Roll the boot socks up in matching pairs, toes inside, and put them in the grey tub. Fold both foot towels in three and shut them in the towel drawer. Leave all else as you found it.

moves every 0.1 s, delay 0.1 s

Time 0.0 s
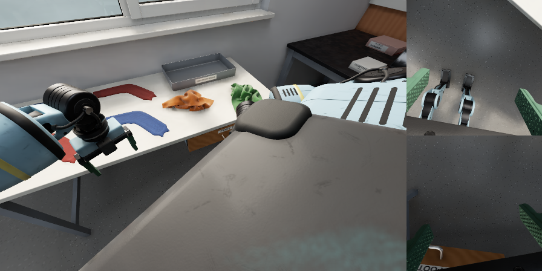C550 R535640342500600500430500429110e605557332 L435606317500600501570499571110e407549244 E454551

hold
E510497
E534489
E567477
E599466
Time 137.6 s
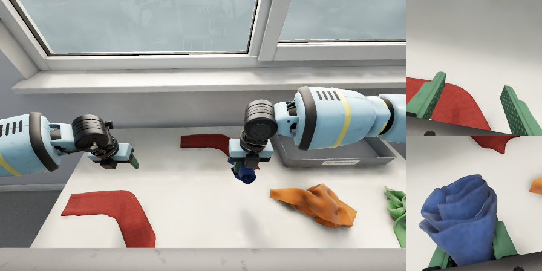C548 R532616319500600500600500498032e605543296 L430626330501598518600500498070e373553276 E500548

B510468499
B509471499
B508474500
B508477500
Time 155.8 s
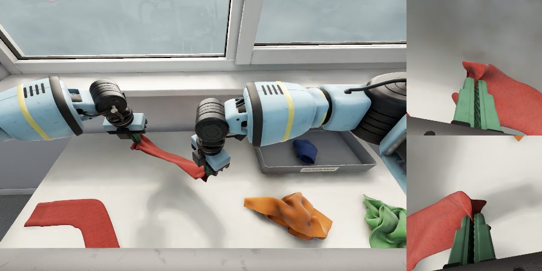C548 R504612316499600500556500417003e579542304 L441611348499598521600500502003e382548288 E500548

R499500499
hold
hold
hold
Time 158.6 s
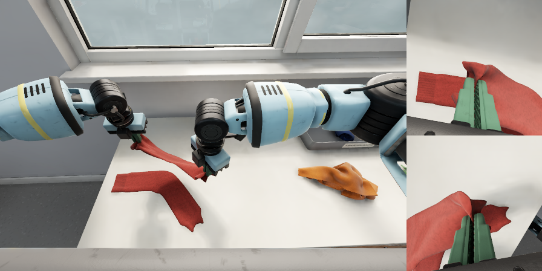C548 R504612316500600500556500417003e581542305 L441611348499598521600500502003e384548289 E500548

B489522500
B491518500
B493515500
B495511499
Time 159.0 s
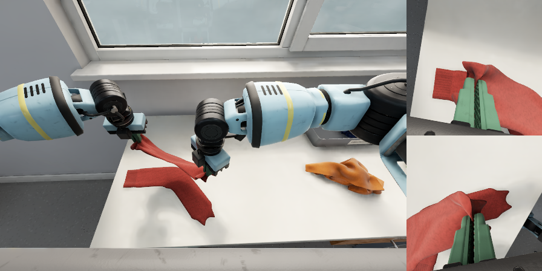C548 R504612315500600500556500417003e579542305 L441611348499598521600500502003e383548288 E500548

B497507500
hold
hold
hold
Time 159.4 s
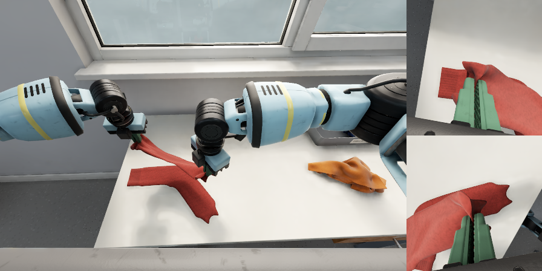C548 R504612315500600500556500417003e579542304 L441611348499598521600500502003e383548288 E500548

hold
hold
hold
hold
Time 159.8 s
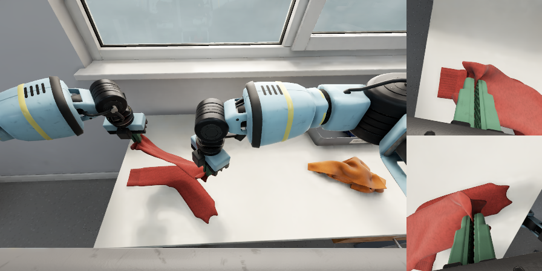C548 R504612315499600500556500417003e579542304 L441611348499598521600500502003e382548288 E500548

hold
hold
hold
hold
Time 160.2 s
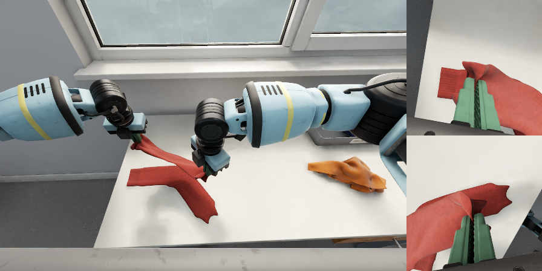C548 R504612315499600500556500417003e579542304 L441611348499598521600500502003e382548288 E500548

hold
hold
hold
hold
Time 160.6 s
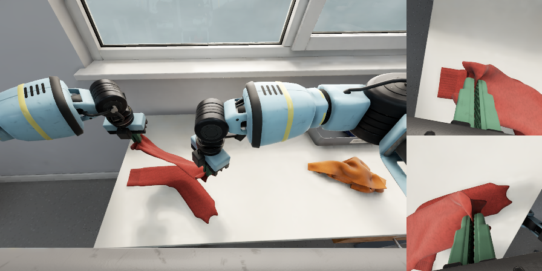C548 R504612315499600500556500417003e579542304 L441611348499598521600500502003e382548288 E500548

hold
hold
hold
R506506511500499500500 L505506509
R513512521 L510512518500499500500
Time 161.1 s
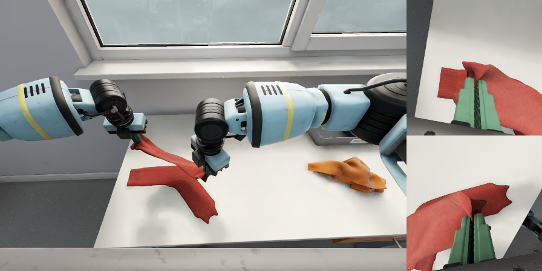C548 R505613317500600500556500417003e580543305 L442612350499598521600500502003e384549289 E500548

R516516526500498500500 L513516523
R514516524 L511515522500499500500
R508516513 L506515511500499500500
R502516502 L500516501
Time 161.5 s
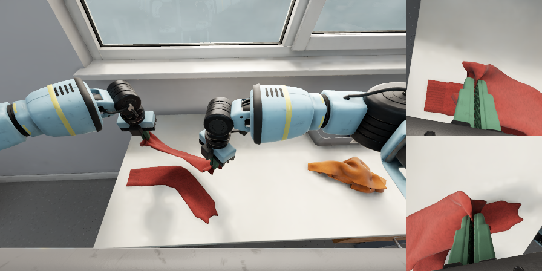C548 R510620326499600500558500418003e582547303 L446618357499598520600500504003e391552294 E500548

R498516497 L498517497
R497516496 L498517495
R497515493 L497515492
R495512489e495503501 L495512490
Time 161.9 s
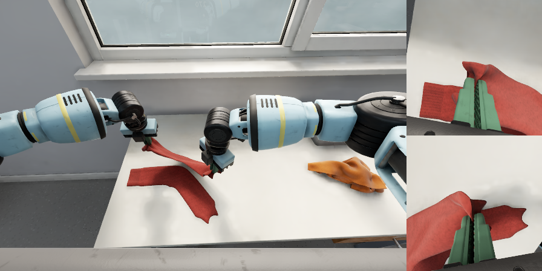C548 R510626324500600500558500418003e581551303 L445626355499598521600500504003e390556293 E500548

R494511487 L494511488
R494511487 L494511487
R494511487 L494511487
R494511487 L494511487
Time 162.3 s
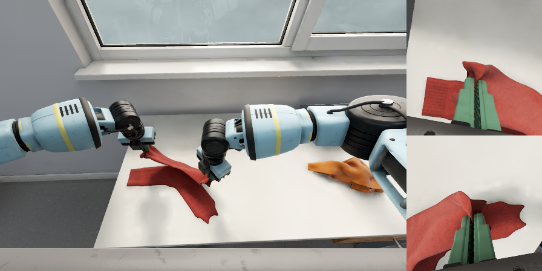C548 R507631319500600500558500418003e580552304 L443630351499598521600500504003e388557291 E500548

R495511488 L494512488
R495512488 L494512488
R495512489 L495512489
R495512489 L495512489
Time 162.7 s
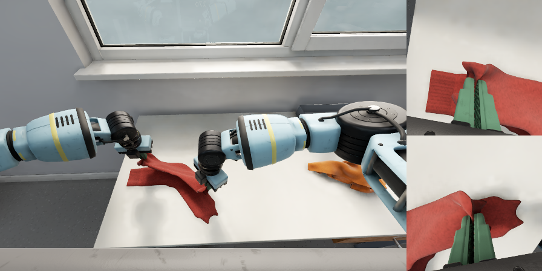C548 R505636314500600500558500418003e577557304 L440635345499598521600500504003e384559287 E500548

R495512489 L495512489
R494513488 L495512489
R495513489 L495513489
R495514490 L495515489
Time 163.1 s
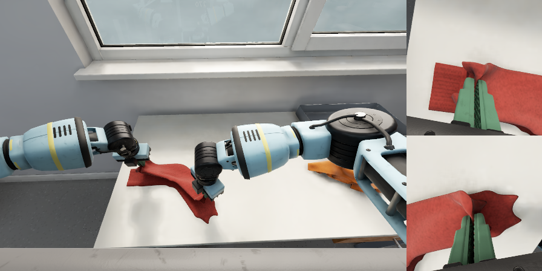C548 R502642309500600500558500418003e575561303 L438641340499598521600500504003e381562284 E500548

R495515490 L495516490
R495516490 L496516491
R497516492 L496515492
R498514495e494506499 L497514494
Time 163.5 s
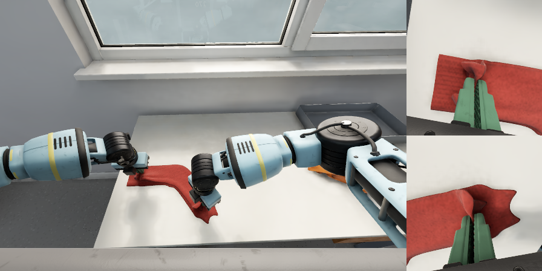C548 R500648305500600500558500418003e572564303 L436647337499598521600500504003e380564283 E500548

R499509497 L499509497
L500503499
hold
hold
